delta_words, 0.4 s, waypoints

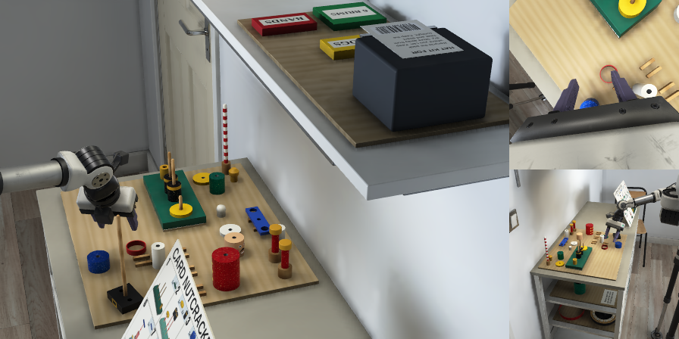R -294 959 1522, 8 87 49, 99 0 -15, 60. Base. Camera 1044, 0 48 88, 100 1 0

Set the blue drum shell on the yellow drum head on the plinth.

R left 39 down 18 near 59 cw 4 B500500500
